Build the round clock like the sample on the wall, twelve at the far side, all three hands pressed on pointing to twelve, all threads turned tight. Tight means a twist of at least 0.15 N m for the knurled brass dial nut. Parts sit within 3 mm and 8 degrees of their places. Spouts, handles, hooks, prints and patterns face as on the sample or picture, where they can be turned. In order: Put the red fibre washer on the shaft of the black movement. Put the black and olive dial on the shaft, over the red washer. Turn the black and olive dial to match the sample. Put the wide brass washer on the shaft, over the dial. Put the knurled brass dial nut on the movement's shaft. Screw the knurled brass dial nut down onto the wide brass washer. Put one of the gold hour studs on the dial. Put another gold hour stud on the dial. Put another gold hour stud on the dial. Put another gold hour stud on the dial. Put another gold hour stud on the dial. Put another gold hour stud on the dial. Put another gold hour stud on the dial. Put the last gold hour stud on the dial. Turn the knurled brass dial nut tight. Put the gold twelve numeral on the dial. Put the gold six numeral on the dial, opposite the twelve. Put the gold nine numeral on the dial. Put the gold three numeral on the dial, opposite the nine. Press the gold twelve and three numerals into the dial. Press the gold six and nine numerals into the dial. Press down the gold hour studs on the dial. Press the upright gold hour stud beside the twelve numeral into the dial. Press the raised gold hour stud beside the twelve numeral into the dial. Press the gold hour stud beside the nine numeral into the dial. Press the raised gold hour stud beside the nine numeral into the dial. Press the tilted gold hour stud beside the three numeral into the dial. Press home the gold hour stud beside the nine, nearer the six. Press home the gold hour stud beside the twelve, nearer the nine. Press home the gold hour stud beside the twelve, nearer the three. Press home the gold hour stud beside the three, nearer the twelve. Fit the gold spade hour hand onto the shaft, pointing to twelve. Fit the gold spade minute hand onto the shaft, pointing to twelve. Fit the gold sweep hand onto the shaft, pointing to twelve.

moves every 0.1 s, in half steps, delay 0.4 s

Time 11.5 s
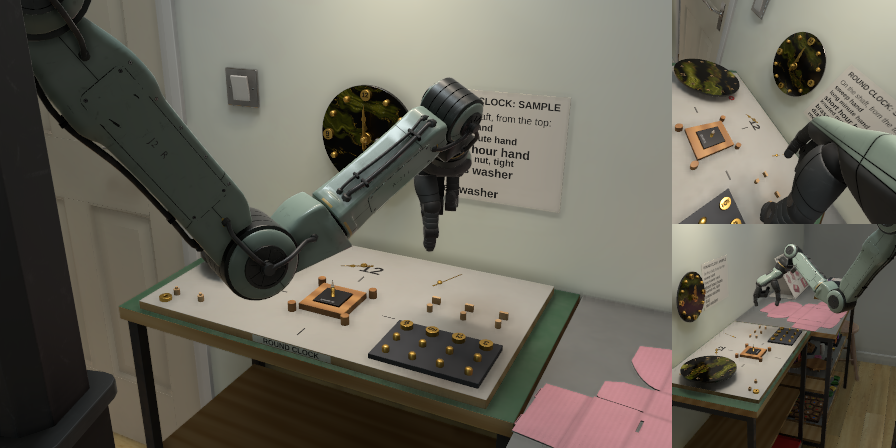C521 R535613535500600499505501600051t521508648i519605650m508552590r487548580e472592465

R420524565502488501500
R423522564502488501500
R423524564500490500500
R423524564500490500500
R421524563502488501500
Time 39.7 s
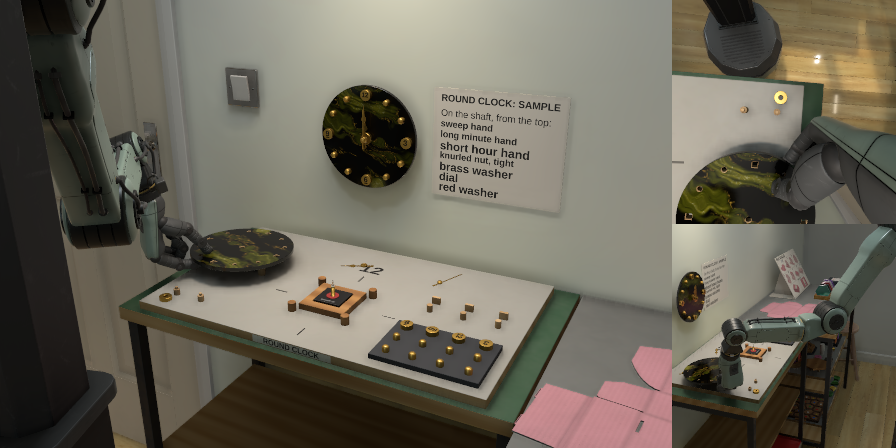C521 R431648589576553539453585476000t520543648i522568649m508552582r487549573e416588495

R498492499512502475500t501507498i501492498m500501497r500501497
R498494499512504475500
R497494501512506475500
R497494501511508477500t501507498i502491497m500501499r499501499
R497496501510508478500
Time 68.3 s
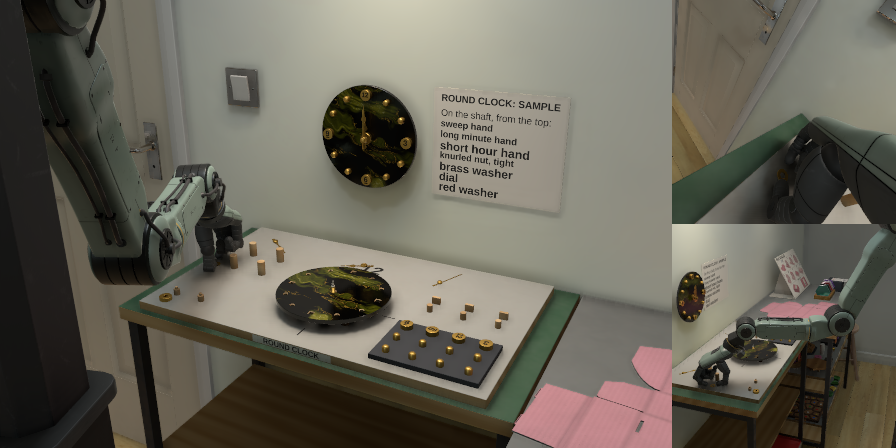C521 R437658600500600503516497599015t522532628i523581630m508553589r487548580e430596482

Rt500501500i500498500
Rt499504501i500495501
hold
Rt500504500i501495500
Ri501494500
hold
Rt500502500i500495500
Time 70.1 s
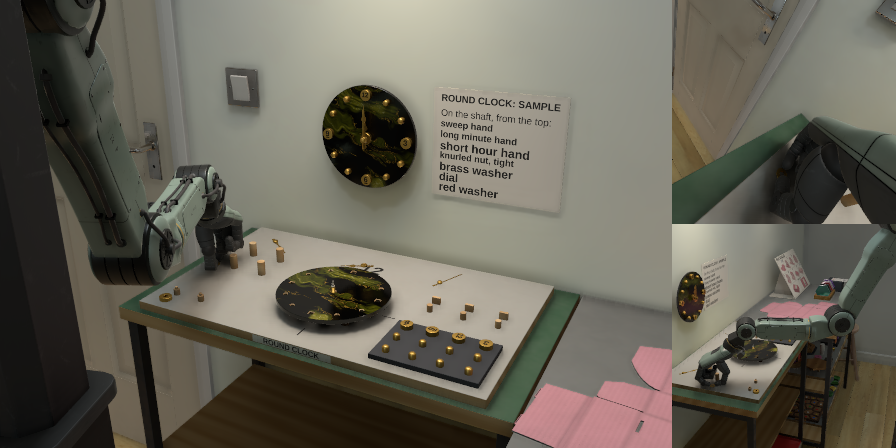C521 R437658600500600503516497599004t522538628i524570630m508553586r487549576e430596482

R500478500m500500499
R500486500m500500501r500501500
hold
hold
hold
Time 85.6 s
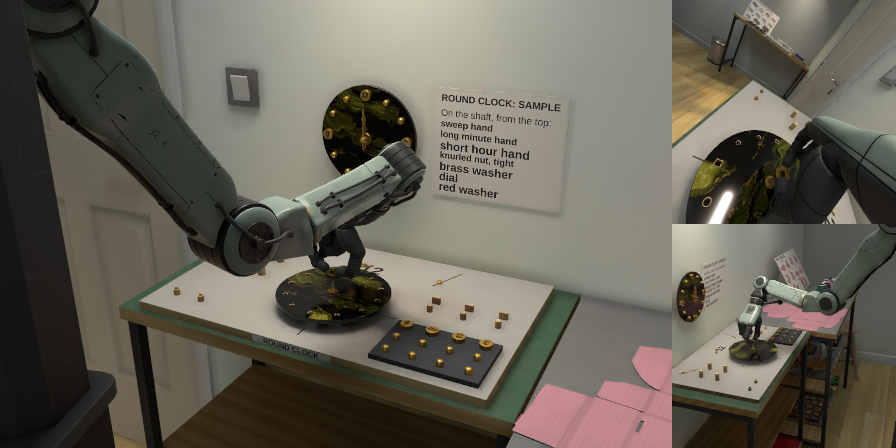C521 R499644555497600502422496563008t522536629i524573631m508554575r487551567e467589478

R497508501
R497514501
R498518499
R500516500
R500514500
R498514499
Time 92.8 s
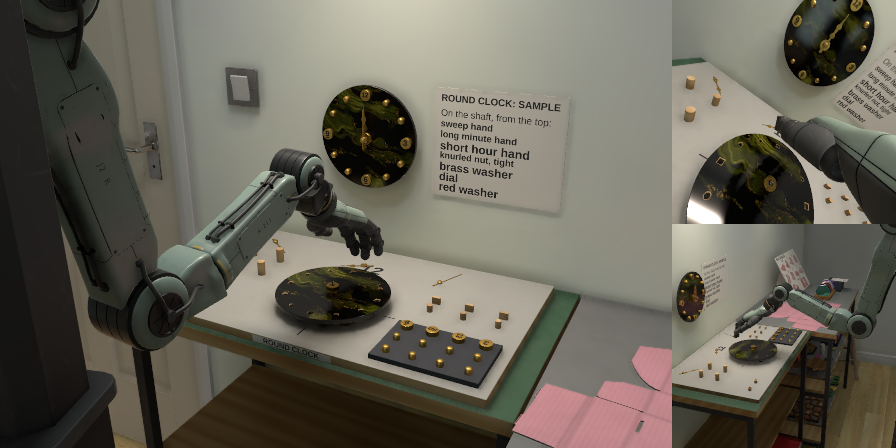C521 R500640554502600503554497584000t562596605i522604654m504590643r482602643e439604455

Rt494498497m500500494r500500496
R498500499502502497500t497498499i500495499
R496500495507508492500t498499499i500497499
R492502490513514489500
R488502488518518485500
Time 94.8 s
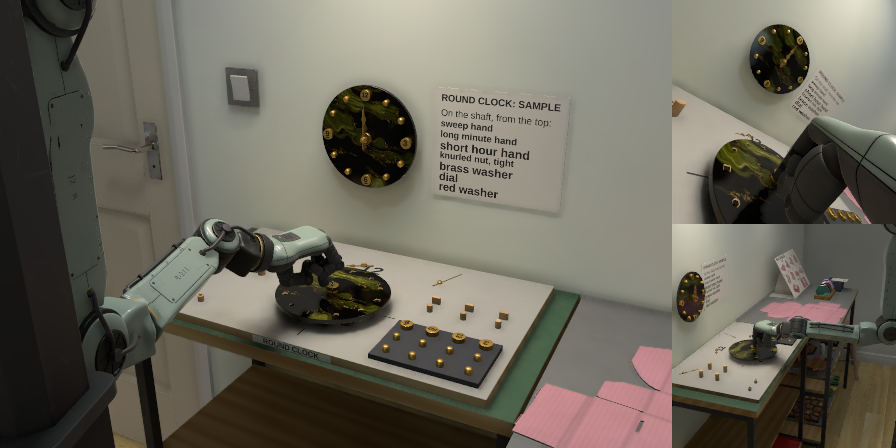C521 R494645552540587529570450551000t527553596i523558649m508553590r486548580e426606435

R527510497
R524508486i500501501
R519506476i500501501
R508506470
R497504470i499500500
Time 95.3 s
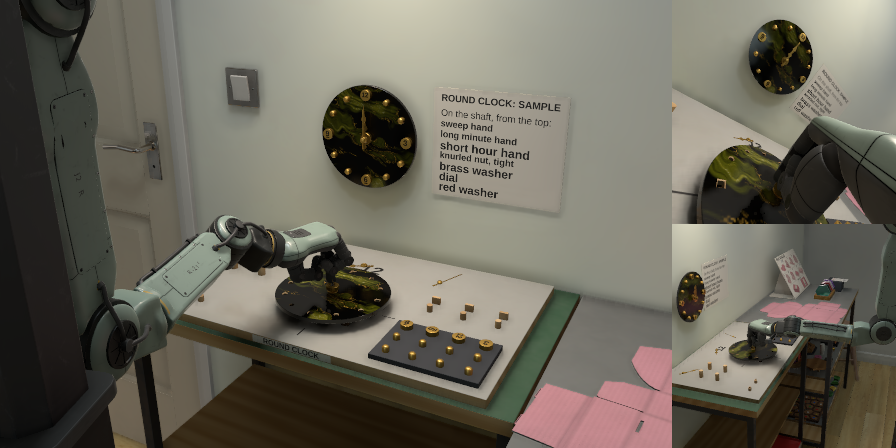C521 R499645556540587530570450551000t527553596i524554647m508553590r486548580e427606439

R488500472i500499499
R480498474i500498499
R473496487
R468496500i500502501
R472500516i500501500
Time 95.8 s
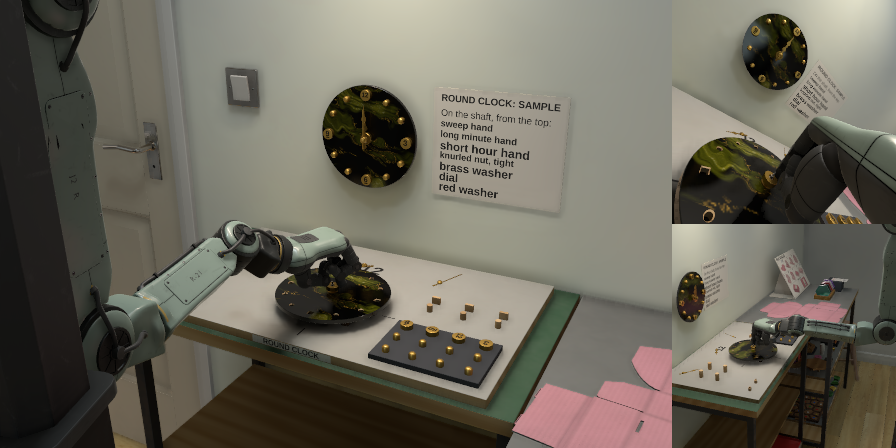C521 R501645549540587530570450551000t527553596i523560650m508553590r486548580e425606434

R477502531
R488508540i501492497
R499518541i502491497
R512522535i501495498
R520526533
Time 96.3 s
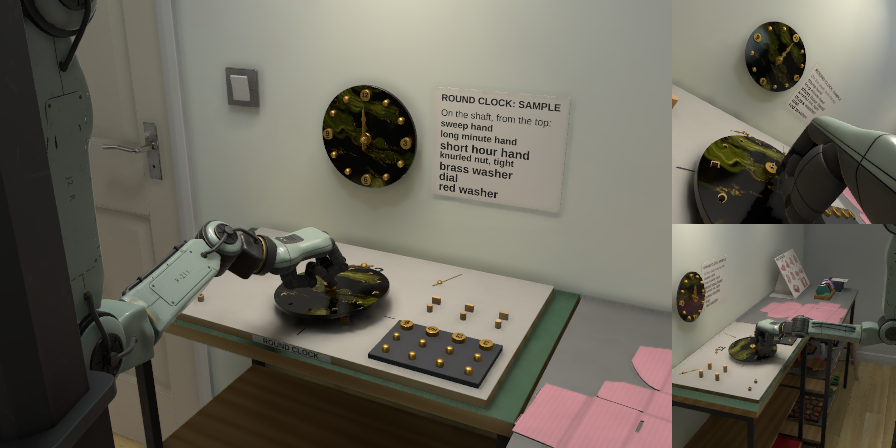C521 R495643549542586529570449550000t527553596i522565651m508553590r486548580e425606433

R525530529i500498499
R527532518i500498499
R523530509
R518528497i500502501
R513528486i499504502
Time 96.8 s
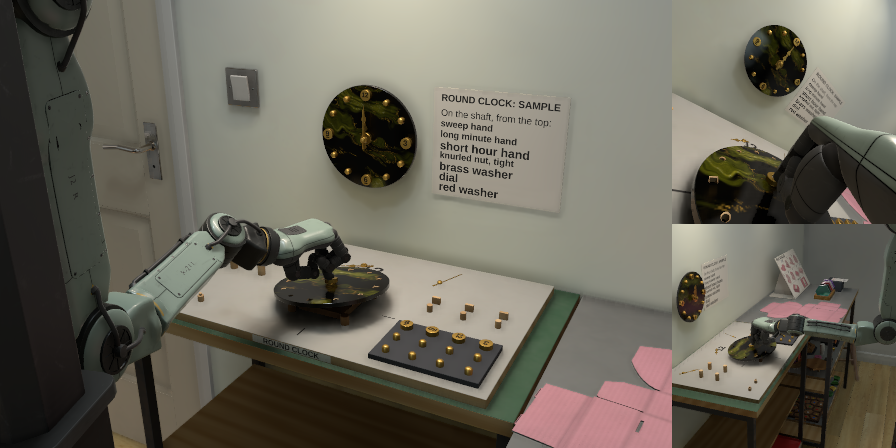C521 R499642553541586530570449550000t527551597i524554648m508553590r486548580e427606438

R505528480497502501500
R506524482i499506502
hold
hold
Ri500499500
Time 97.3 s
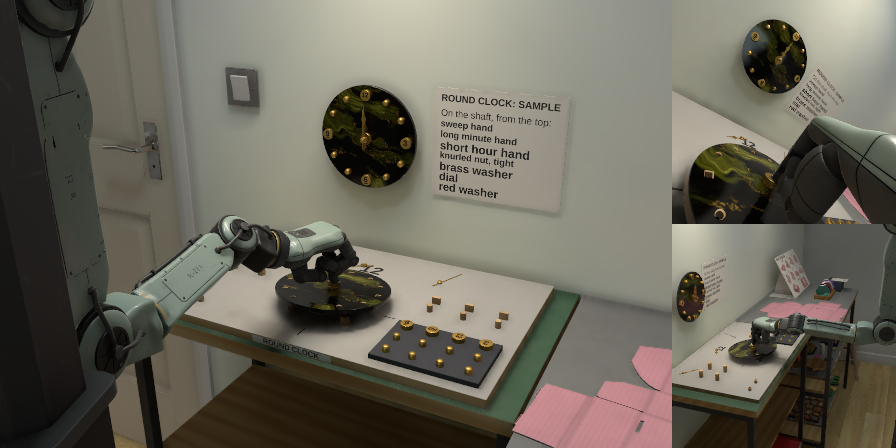C521 R500644551540586531570449550000t527552597i523557649m508553590r486548580e426606436

R498504503i500499500
hold
R500500500
hold
R503498499i500498499
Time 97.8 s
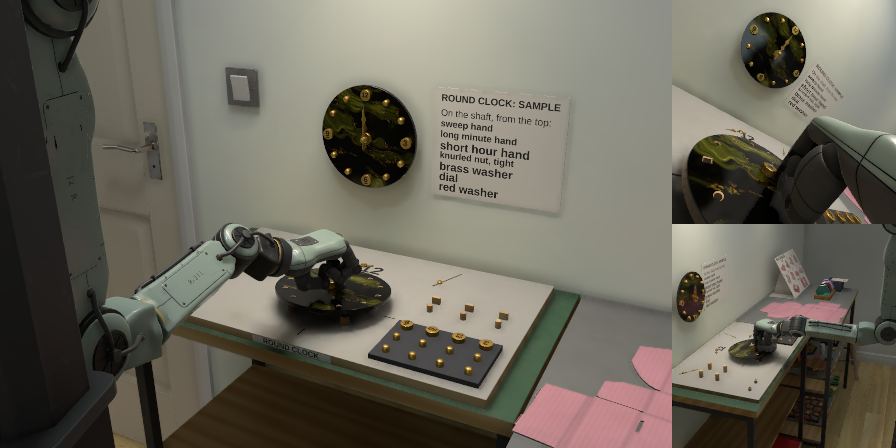C521 R501646549541587529570450550000t527553596i523558649m508553590r486548580e425606435

R504498498
Ri500497499
R502498497
R505496496i500500501
R506494494
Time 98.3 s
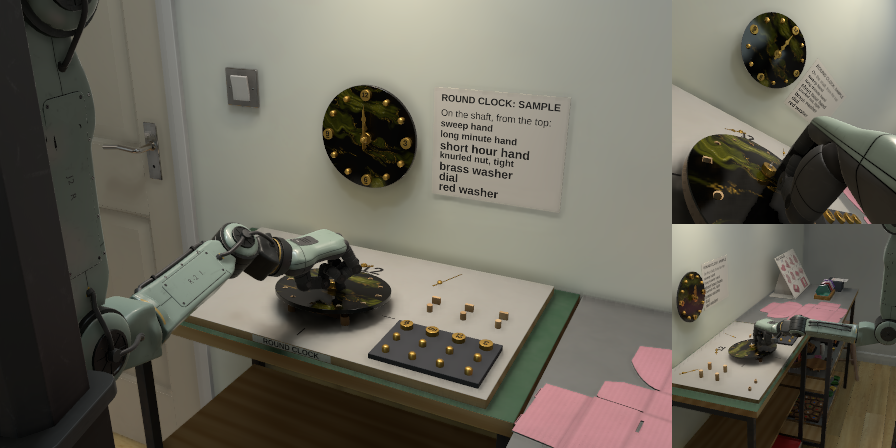C521 R502646549540587529570450551000t527553596i523557649m508553590r486548580e425606434

R505490496i500501500
R502492497
hold
R500500500i500502501
hold
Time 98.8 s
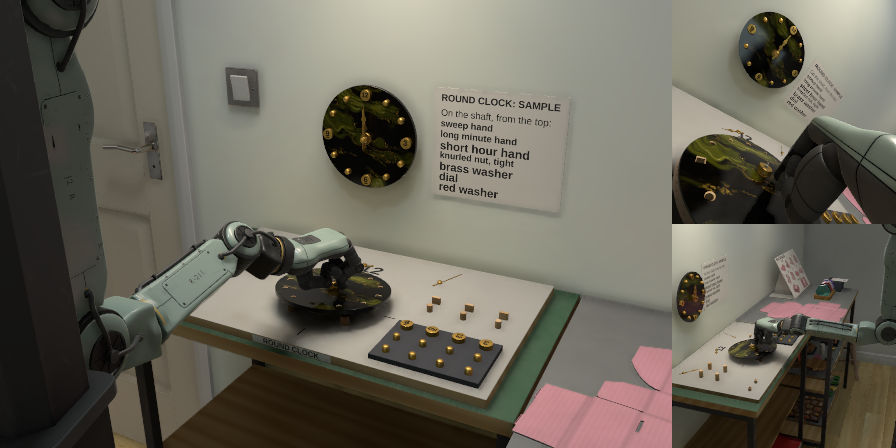C521 R503644548540587530570450551000t527553596i523557649m508553590r486548580e425606434

Ri500501501
R498498499499500502500
R493498496497500505500
R490496494492500509500
R487494490490500513500i500499500
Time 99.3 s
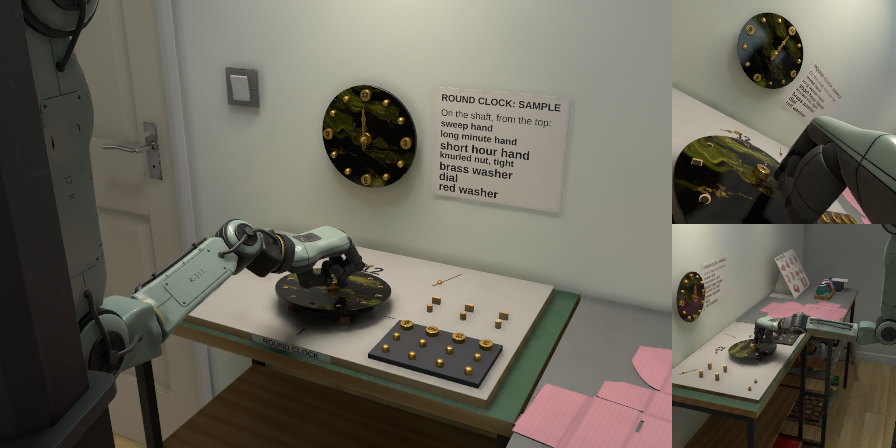C521 R503644548540587529570450551000t527553596i524558649m508553590r486548580e425606434

R484492488489500515500i499500500
R482492487488500516500
R483496493489500515500
R485506494492500509500i500501500
R488510497
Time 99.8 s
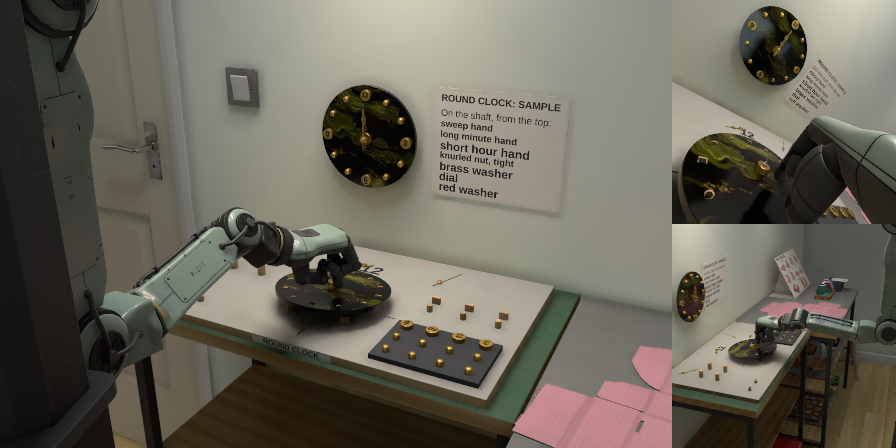C521 R499643545532592523574460554000t527553596i523558649m508553590r486548580e425606434

R492510498499500502500
R496508500i500502501
R497508501
R501508503
R502506501i499500500
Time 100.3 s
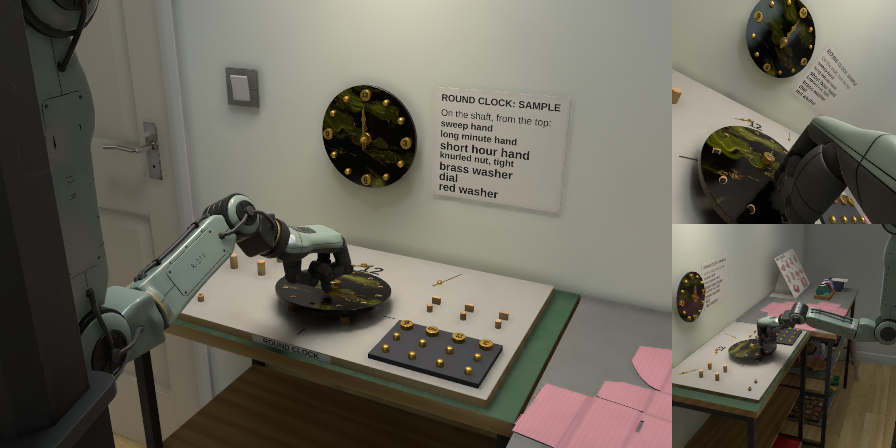C521 R496644543525595518577469556000t527552597i523556649m508553590r486548580e425606434

R502504501
R502506504
hold
R502506504
R502506504
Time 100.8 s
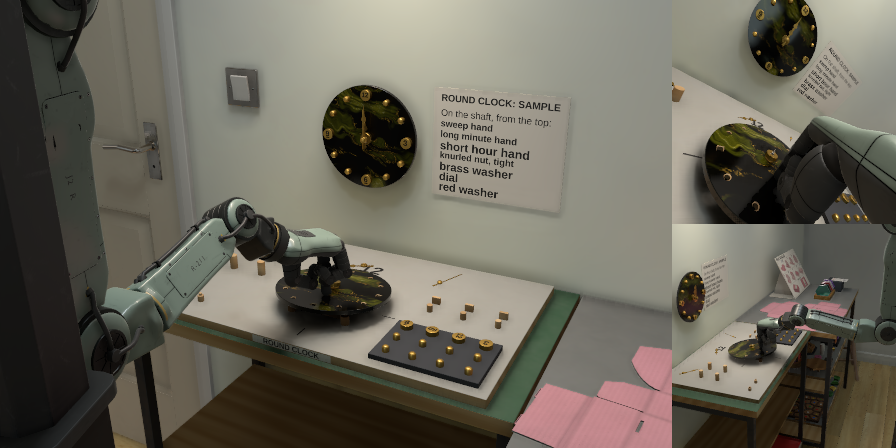C521 R495645544525595518577469556000t527553596i523558649m508553590r486548580e425606434

Ri500501500
hold
hold
R500504500i499502501
R501492503499498502500i499503501
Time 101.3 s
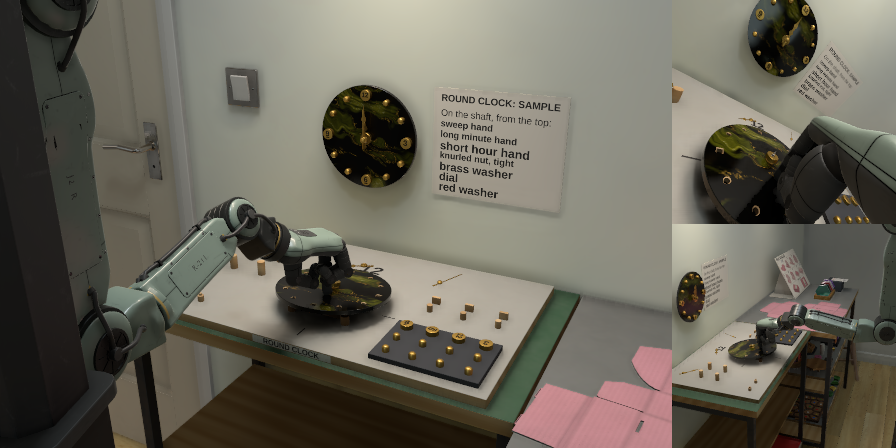C521 R496645545525595518577469556000t527553596i523557649m508553590r486548580e426606435

R502482504496494502500
R503482506493486505500i500501500
R504486509490478508500i500499500
R506490510489474510500
R507490511487474511500i500499500
R506492513487474511500
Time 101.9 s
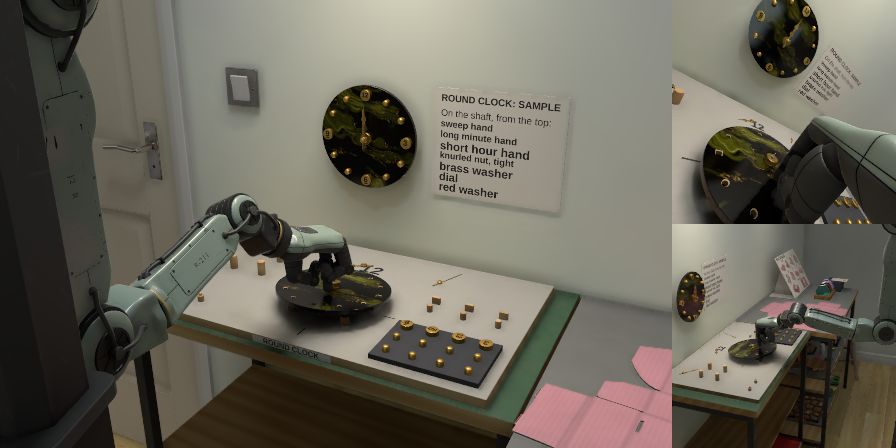C521 R496643545523596517575471559000t527553596i523559649m508553590r486548580e426606437

R505492512487474511500
R505492512487474511500
R505492512489474510500
R503492511489476510500
R504492509490480508500
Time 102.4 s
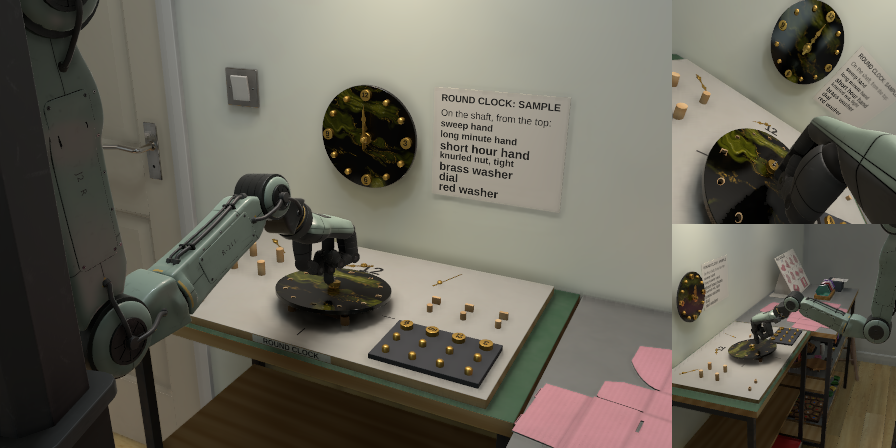C521 R497641548511599510561485578000t527553596i523558649m508553590r486548580e432606446

R503496506494486506500
R501498503496492502500
R499498502
R500498500499500502500
hold
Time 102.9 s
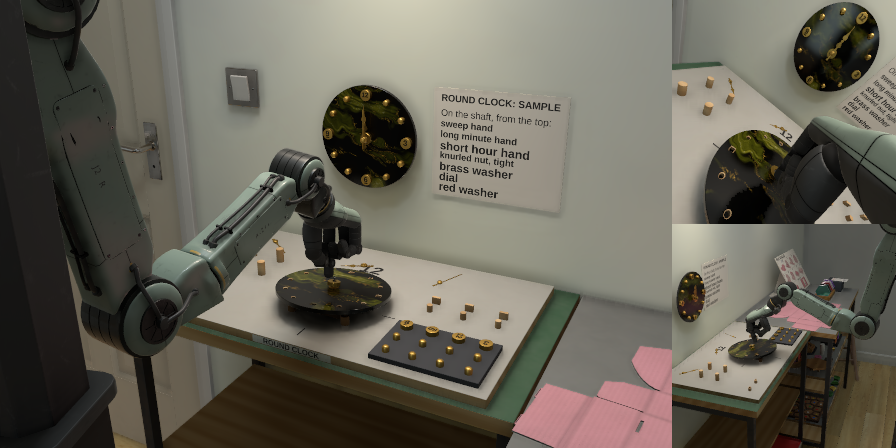C521 R498639551501600501543498590000t527553596i523558649m508553590r486548580e439604454

R500500500500500500500
hold
R500500500t500500509i499510503
Rt498491534i497532505
Rt494463550i496549503
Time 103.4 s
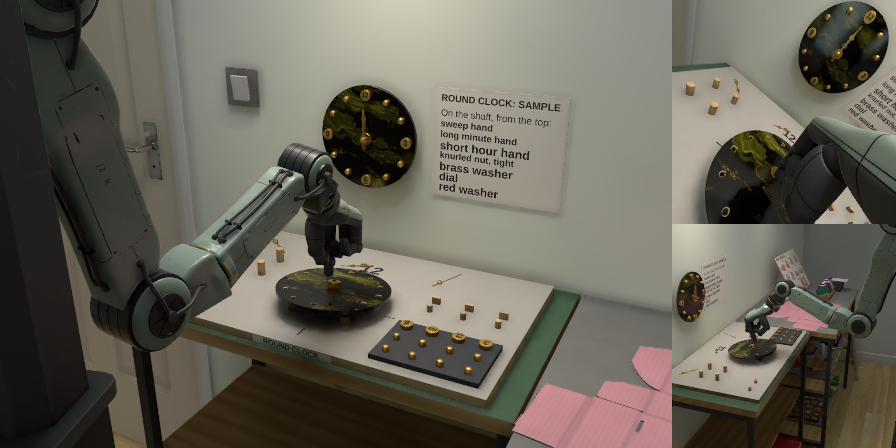C521 R497639551500600500541500591000t527553596i523558649m508553590r486548580e440604455

Rt494442541i498555497
Rt495445517i500538494
Rt498468500
Rt499486497i500507498
hold
hold
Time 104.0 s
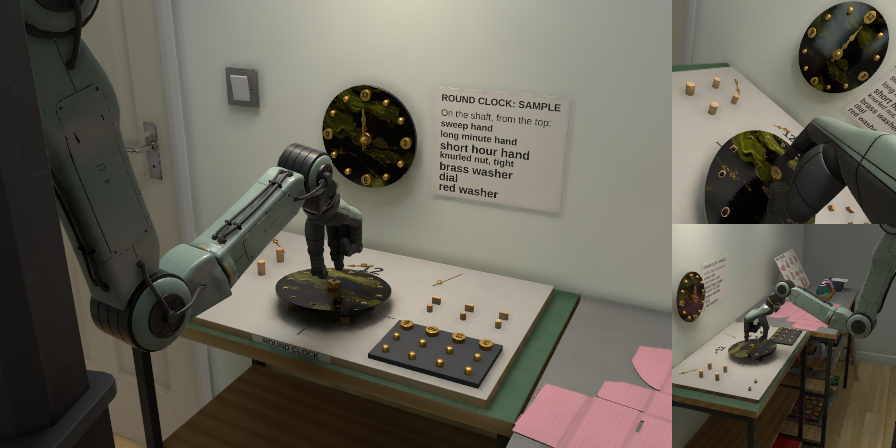C521 R497639551500600500541500591055t521509650i519614652m508553590r486548580e440604455

hold
R500500500500494500500t500507502i500498501
R501500503500488500500t500510501i500494501
R502500504500482500500t500513501i500491501
R502500504500476500500t500511500i500490501
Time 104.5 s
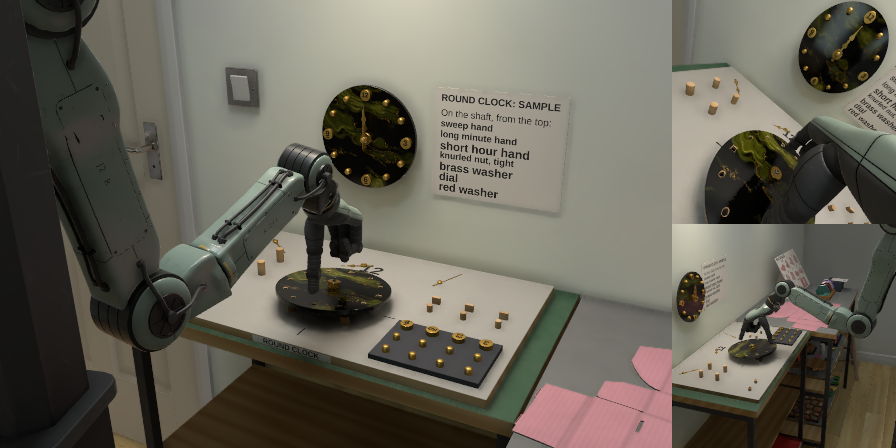C521 R497639551500600500541500591083t520486647i520625649m508553590r486548580e440604455

R501498503500472500500t500510500i500490500
R501498503500472500500t500510500i500490500
R502498504500474500500t500510497i500490499
R501500503500474500500t500510491i500490494
R501500503500472500500t501511484i500490488
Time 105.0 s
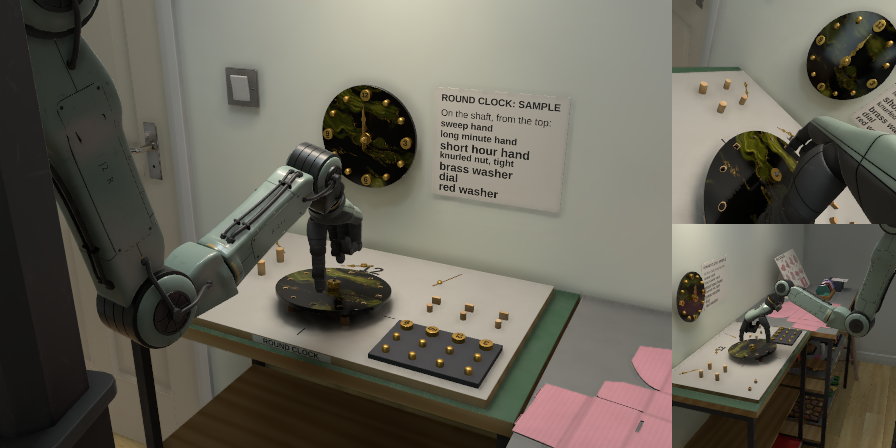C521 R498639552500600500526500597062t520502649i520613650m508553590r486548580e442603457

R502500504499472502500t502509483i502490484
R502500504499474502500t502506489i502491487
R502500504500474500500t501506495i502491493
R501502503500472500500t500506498i501491497
R501502503500472500500t500503499i500498499
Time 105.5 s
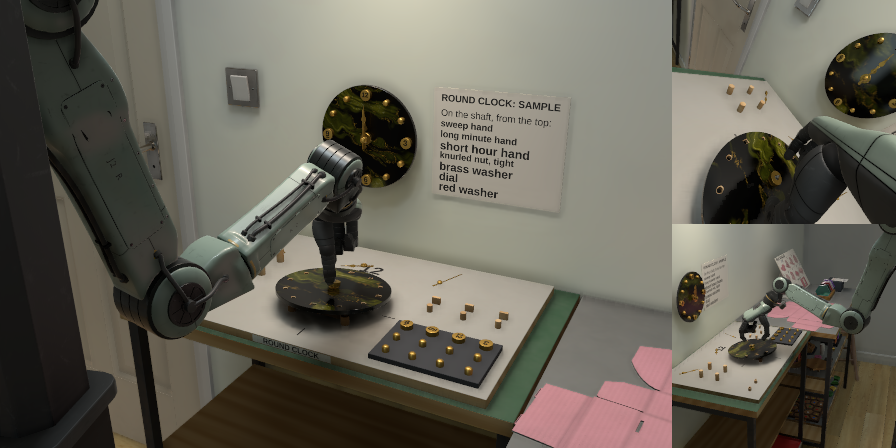C521 R498639552500600500497500600033t521521634i521593638m508553590r486548580e448601461

R501500503500474500500t500504500i500497500
R502502504500474500500t500498500i500497500
R501504505499472502500t500501499i501493498m500500498r500500498
R501504505499472502500t500501500i500499500m500499500r501500500
R502506504500474500500t500504500m500500501r500500501
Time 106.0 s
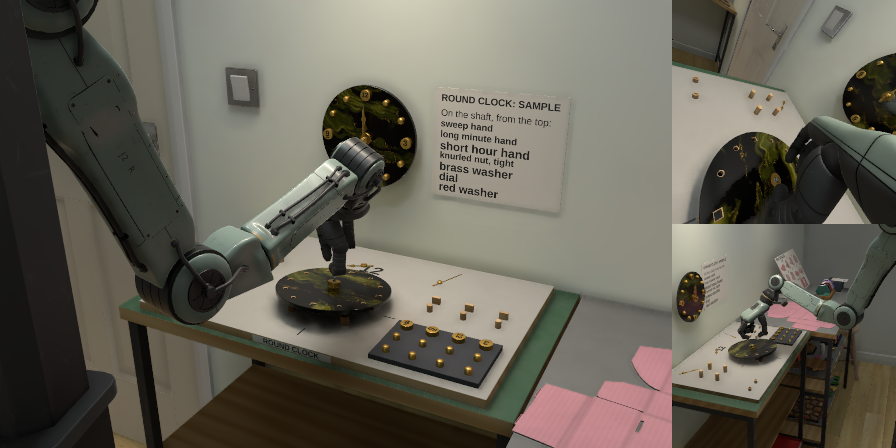C521 R499639553501600500471500596021t522528629i523584630m508553590r486548580e453599465

R501506503500474500500t500501500i500499500m500500501r500500501
R499508502500472500500t501505499i501495498m500500497r500500497
R501506503500472500500t500501500i500501500m500501500r500499500
R501508503499472502500m500500501r500500501
R501506503500474500500
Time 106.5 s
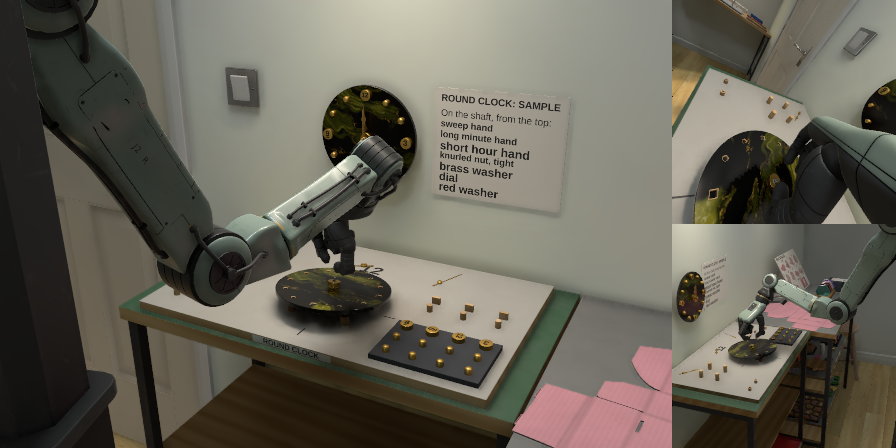C521 R499640554500600500449500586017t522530629i523581630m508552590r487548580e459595471

R501506503500478500500
R500504500500480500500
R500502500500486500500
R499502502500492500500
hold
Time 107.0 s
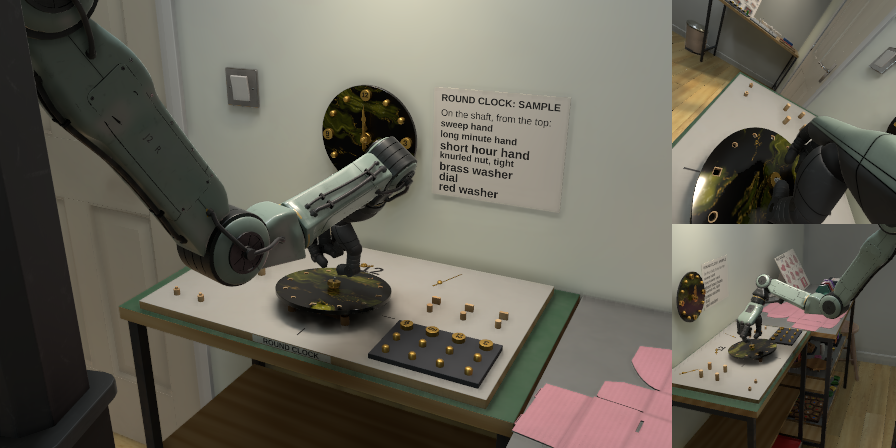C521 R499642555500600500429500570016t522531628i523581630m508552590r487548580e465591477

R500500500
hold
hold
R500506500496500502500
R501512503493500505500
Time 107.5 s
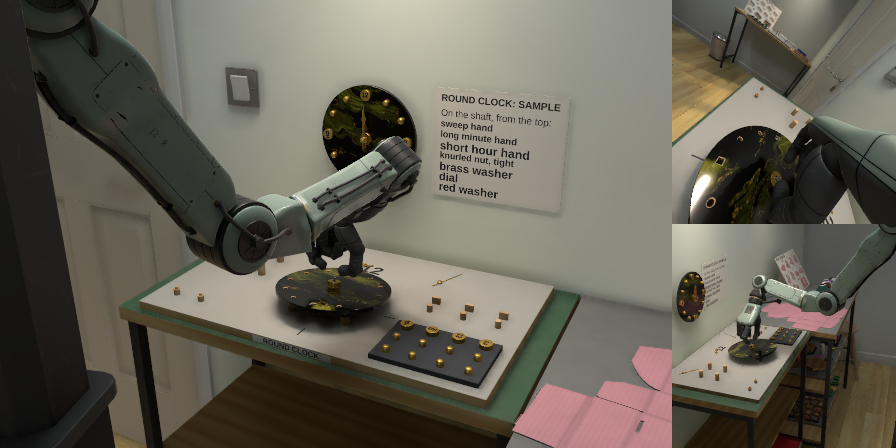C521 R499643555500600500423500563016t522531628i523581630m508552590r487548580e466589478

R502518504489500507500
R501522503487500506500
R500520500491500504500
R498516499
R500510500
R500508500
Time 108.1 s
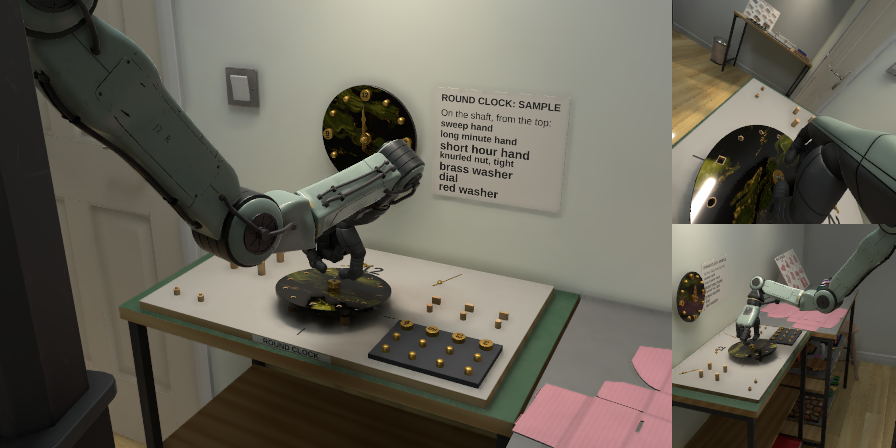C521 R499646555496600494423501563016t522531628i523581630m508552590r487548580e469586483

R500504500
hold
hold
Rt500501500i500498500
Rt500505500i500495500
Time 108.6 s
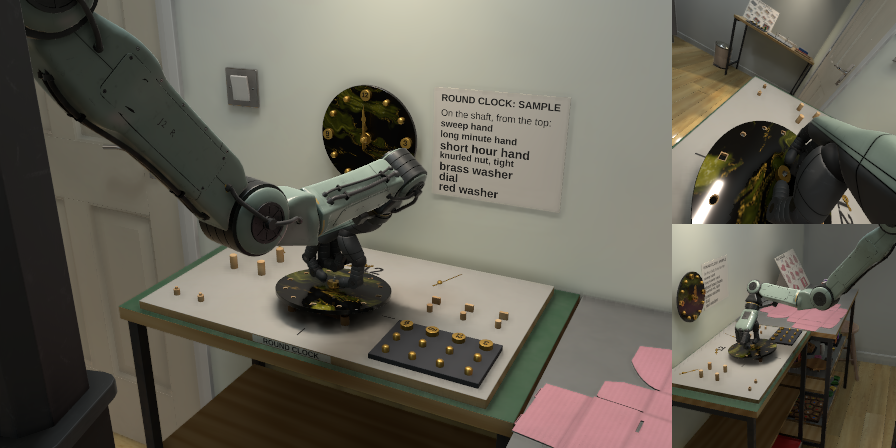C521 R499650555495599491423502563016t522531628i523581630m508552590r487548580e470585483

hold
Ri501495500
Rt500498500i501495500
Rt500497500i501495500
Rt500499500i500500499
Rt500505499i500497498m500500498r500500498
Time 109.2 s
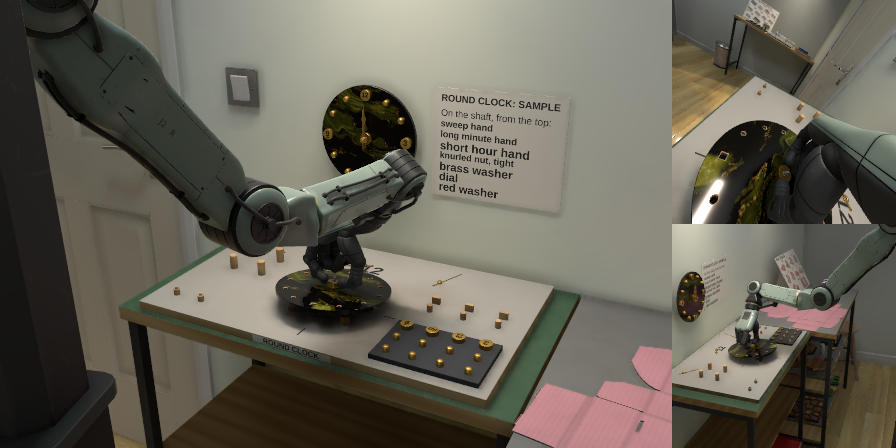C521 R499650555495599491423502563011t522535629i523576630m508552590r487548580e470585483

Rt501510497i501493496m500499496r500500496
Rt501512495i502490495
Rt501510496m500500496r500500496
R498498499503500499500t501511496i502489496m500500496r500500497
R498496499504500498500m500500496r500500497
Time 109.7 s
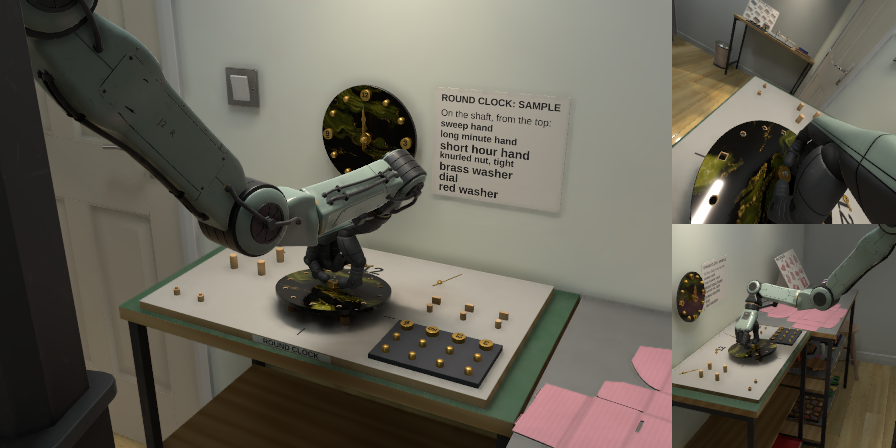C521 R499650555495599491423502563010t522534629i524573630m508552589r487549579e470585483

R498494499506500497500i502489495m500500496r500501497
R498492499509500496500m500500496r500501497
R498492499510500494500
R500492500509498493500m500500497r500501497
R500494500506500497500
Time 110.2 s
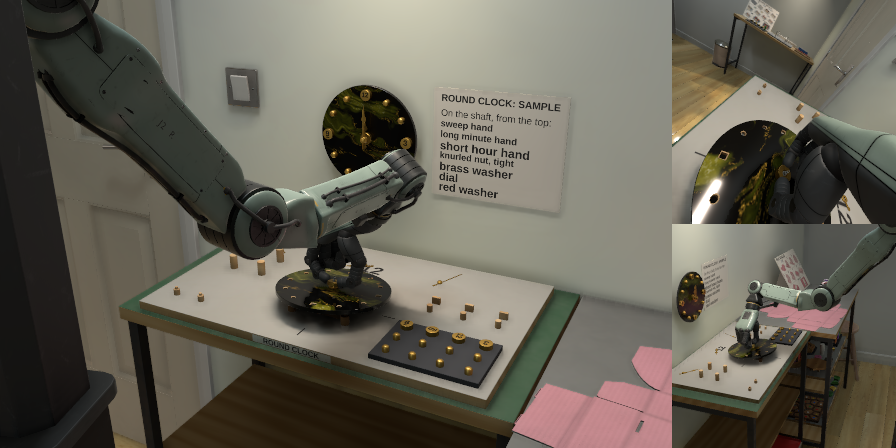C521 R499649555496600493423502563007t522536629i524573631m508552582r487549573e469587482

R500496500504500498500m500501498r500501497
R500500500
R500502500503500499500
R500502500503500499500i501489494m500501499r500501500
R498502499
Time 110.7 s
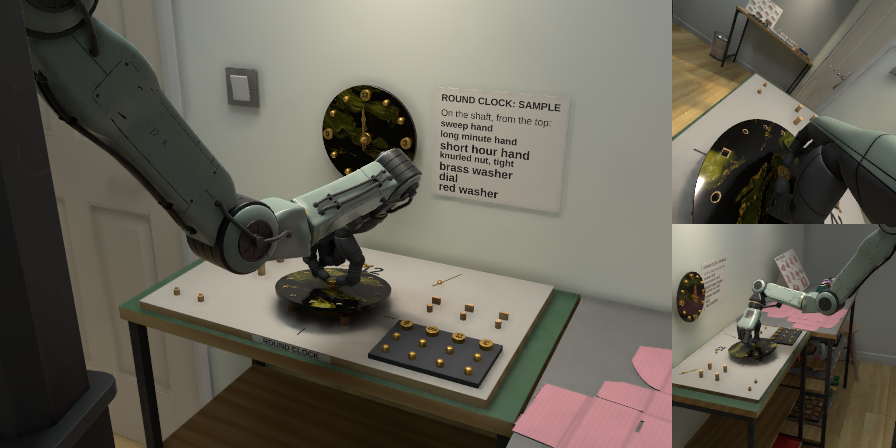C521 R499648555500600501422500563007t522536629i525573631m508552577r487550569e466590478

R498502499501500498500
hold
R500502500503500499500
hold
R500500500500500500500
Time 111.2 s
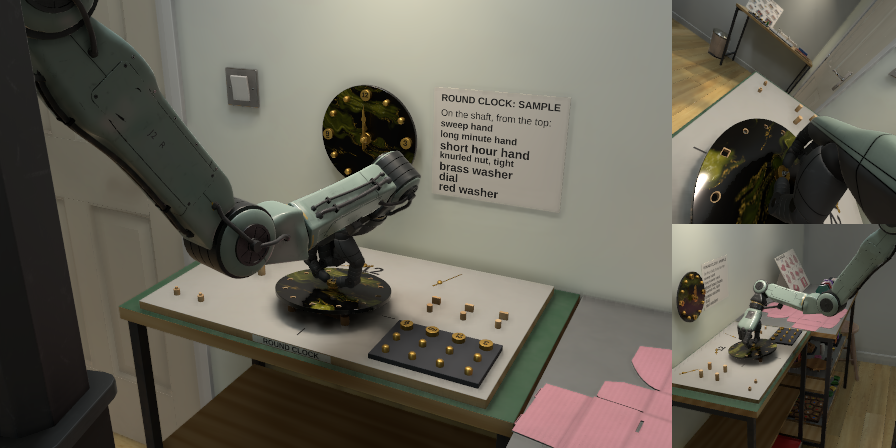C521 R499649555501600502422500563008t523536629i524573631m508554576r487552568e465590477

hold
hold
R500500500501500498500
R500500500504500498500
R498502499
R498504499503500499500
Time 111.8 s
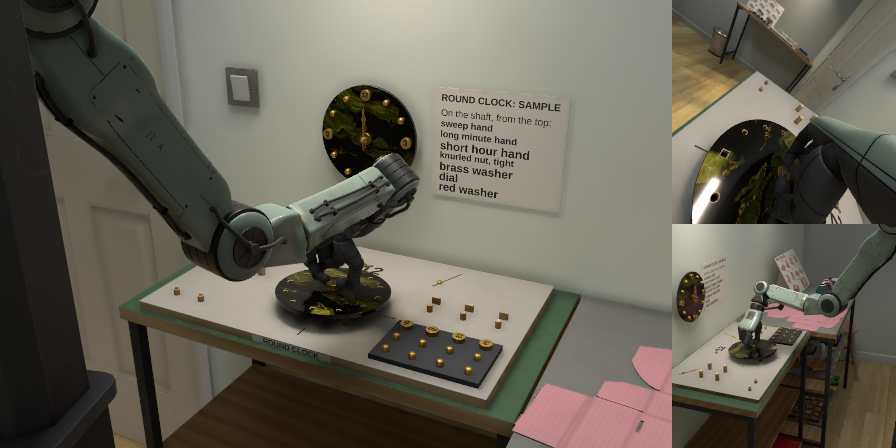C521 R499649555502600503422499563008t523536629i524573631m508554576r487552568e465591477

R498504499
R498504499497500501500
R500504500493500505500
R501504503490500506500
hold
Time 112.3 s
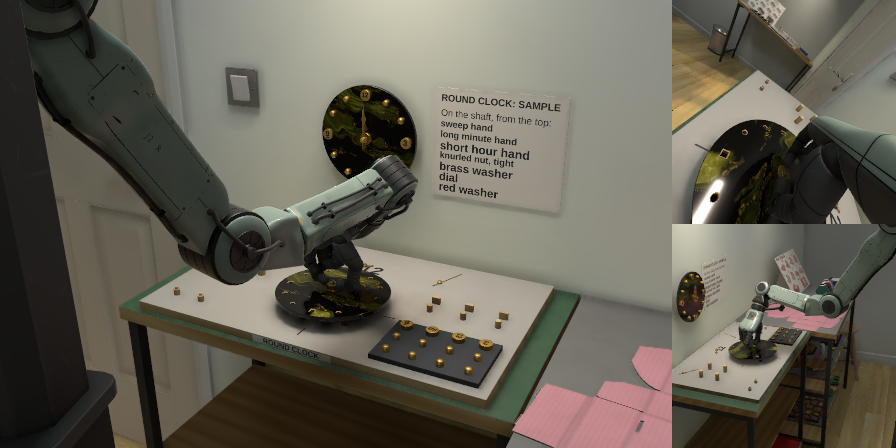C521 R499650555503600506422499563008t523536629i524573630m508554576r487552568e464592475

hold
hold
R500502500499512502500t500510495i502491495
R500502500499526502500t500509496i502491496
R502502501500546500500t500508496i502492496
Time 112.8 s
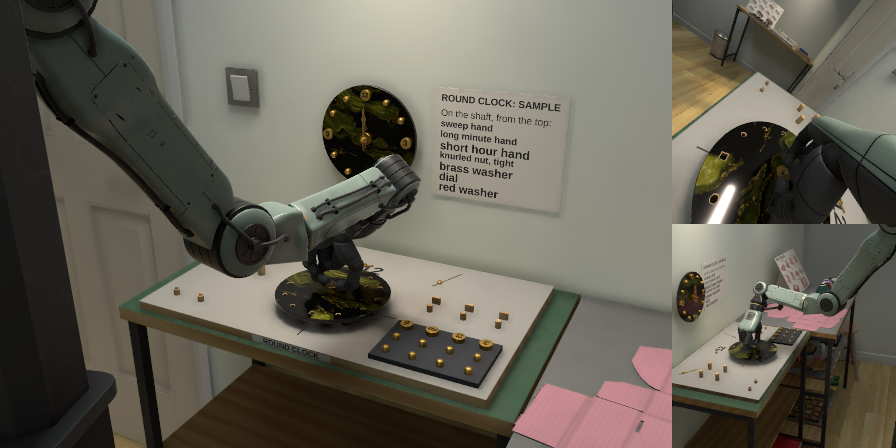C521 R499650554500600501422500563008t523536629i524572630m508554576r487552568e465590478

R501502498498562499500
R501502498500568500500
R501504498500568500500t500507497i501493497
R501504498500570500500
R501502498500570500500
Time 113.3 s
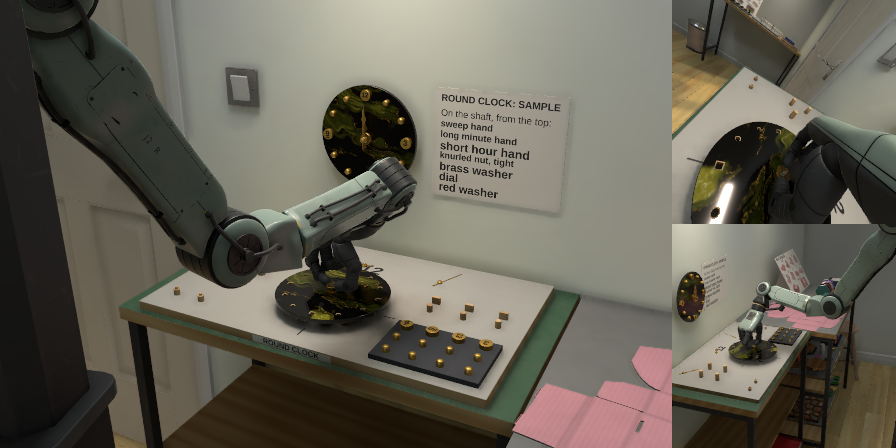C521 R499650554500600500441500581008t523536629i525573630m508554576r487552568e459595471

R498502499501566498500
R498504499501564498500
R498504499500562500500
R498502499498558499500i500493497
R498502499498558499500t502506497
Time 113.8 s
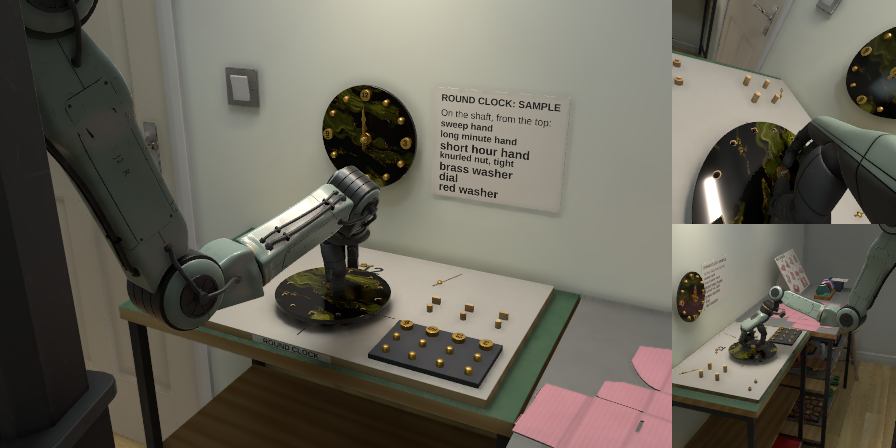C521 R499650554499600500502500600008t522536629i525573630m508554576r487552568e446602459

R498504499500558500500
R498502499500556500500
R498502499498550499500
R498504499498542499500
R499502502498526499500
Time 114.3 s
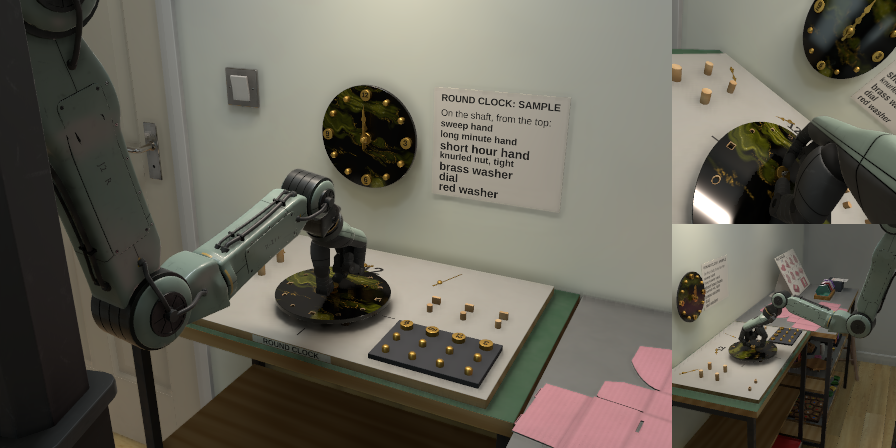C521 R499650553499600500555500583008t522536629i524573630m508554576r487552568e438604455

R499502502
hold
hold
Rt501503498i501496498
Rt499500500i500499500
